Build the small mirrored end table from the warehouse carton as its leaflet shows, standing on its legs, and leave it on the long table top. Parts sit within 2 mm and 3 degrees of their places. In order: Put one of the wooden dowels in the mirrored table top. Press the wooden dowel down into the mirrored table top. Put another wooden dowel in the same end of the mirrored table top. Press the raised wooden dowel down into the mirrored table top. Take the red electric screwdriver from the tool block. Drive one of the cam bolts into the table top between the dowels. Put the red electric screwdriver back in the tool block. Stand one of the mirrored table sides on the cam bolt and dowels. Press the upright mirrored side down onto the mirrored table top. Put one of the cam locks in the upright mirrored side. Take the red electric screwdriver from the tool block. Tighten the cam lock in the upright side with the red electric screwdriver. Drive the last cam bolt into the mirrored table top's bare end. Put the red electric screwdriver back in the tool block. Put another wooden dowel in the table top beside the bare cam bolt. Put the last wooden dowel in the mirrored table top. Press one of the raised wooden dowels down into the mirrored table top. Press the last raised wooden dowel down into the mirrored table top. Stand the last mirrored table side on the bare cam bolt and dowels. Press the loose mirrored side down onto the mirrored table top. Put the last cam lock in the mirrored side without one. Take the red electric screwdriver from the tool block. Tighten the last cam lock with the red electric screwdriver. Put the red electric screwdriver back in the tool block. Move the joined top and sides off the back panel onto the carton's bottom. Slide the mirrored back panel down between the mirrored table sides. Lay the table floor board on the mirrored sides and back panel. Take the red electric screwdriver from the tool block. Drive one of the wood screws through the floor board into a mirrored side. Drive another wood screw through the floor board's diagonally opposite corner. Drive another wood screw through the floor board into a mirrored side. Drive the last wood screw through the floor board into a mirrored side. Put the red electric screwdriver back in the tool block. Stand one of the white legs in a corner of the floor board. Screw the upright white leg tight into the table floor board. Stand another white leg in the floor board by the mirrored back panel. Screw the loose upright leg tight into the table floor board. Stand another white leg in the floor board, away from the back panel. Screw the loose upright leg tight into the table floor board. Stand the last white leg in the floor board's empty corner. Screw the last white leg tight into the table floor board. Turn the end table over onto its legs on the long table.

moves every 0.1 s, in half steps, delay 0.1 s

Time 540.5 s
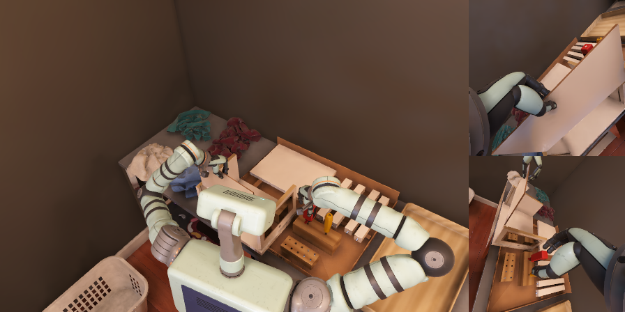C543 R534736436500600500474500597040t513513604i518566606m503566606e598703368 L465747487511599497425506434000t513468604i518457605m502458603e393759477

hold
L499488497
L499482497
L499482497
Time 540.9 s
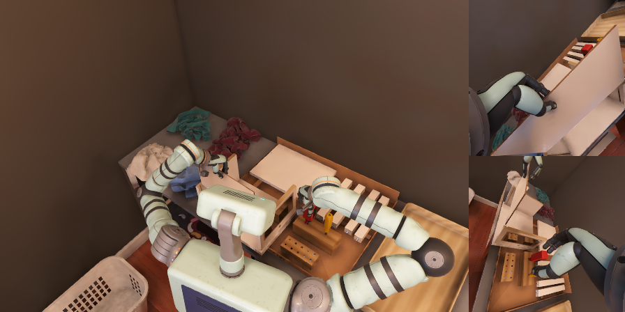C543 R534736436500600500474500597040t513513604i518566606m503566606e598703368 L464745487511599497425506434000t513468604i518457605m502458603e393757477

L499482497
hold
hold
hold
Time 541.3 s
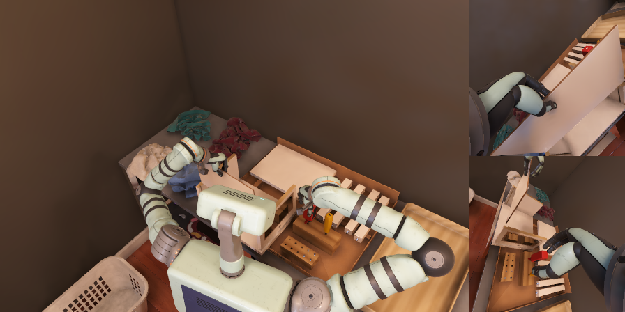C543 R534736436500600500474500597040t513513604i518566606m503566606e598703368 L464744487511599497425506434000t513468604i518457605m502458603e393756478

Lt500485495i500499499m503509493
Lt500484495
hold
Li500503499
Lt498486495i500505498m502507495
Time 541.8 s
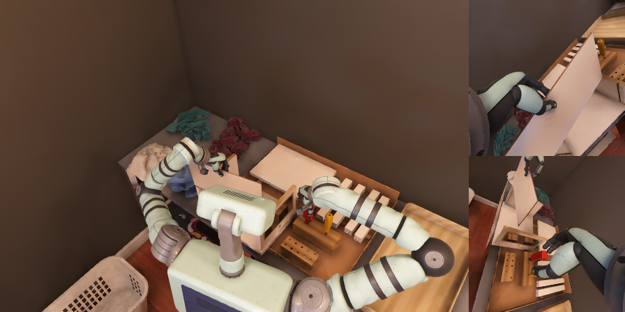C543 R534736436500600500474500597040t513513604i518566606m503566606e598703368 L464744487511599497425506434000t514467604i518452606m502460601e393756478

hold
hold
hold
hold
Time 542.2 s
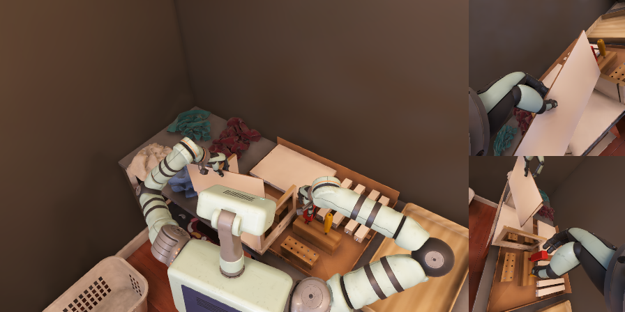C543 R534736436500600500474500597040t513513604i518566606m503566606e598703368 L464744487511599497425506434000t515467604i518452605m505458602e393756478

hold
hold
hold
hold
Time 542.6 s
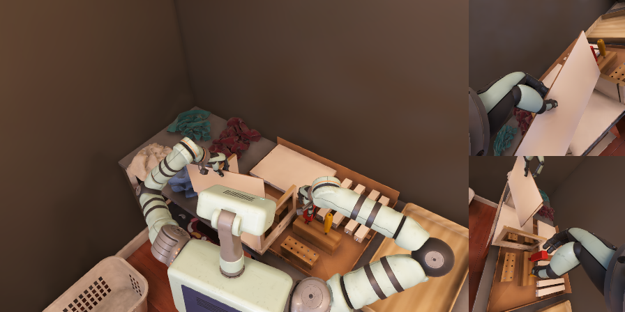C543 R534736436500600500474500597040t513513604i518566606m503566606e598703368 L464744487511599497425506434000t515467604i518452605m505458602e393756478

hold
hold
hold
hold
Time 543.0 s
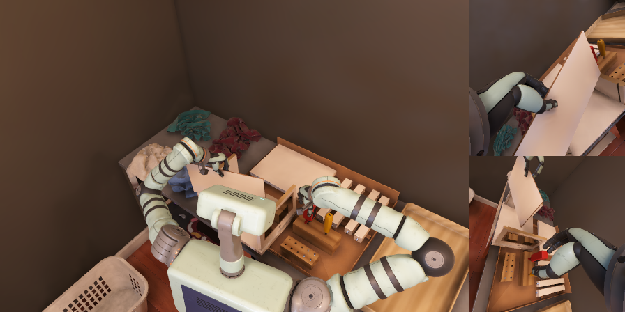C543 R534736436500600500474500597040t513513604i518566606m503566606e598703368 L464744487511599497425506434000t515467604i518452605m505458602e393756478

hold
hold
L499496497500502500500
L499496497500504500500
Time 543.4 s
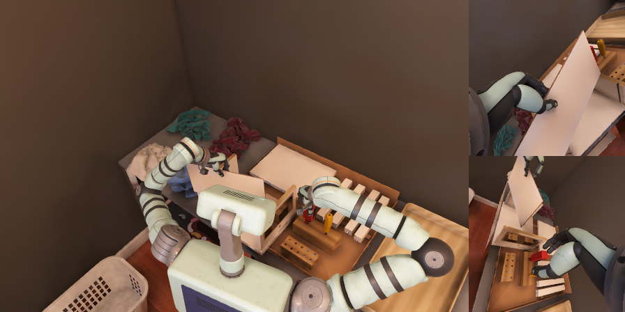C543 R534736436500600500474500597040t513513604i518566606m503566606e598703368 L464744487511599497425506434000t515467604i518452605m505458602e393756478

L499496497500506500500
L499496497500508500500
L499498497502512501500
L499500497502512501500
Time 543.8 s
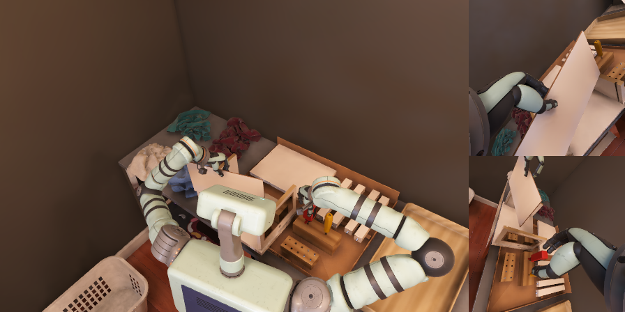C543 R534736436500600500474500597040t513513604i518566606m503566606e598703368 L464743487511599497422506437000t515467604i518452605m505458602e393757478

L499498497500512500500
L499498497500512500500
L499498497502512501500
L497498496502514501500
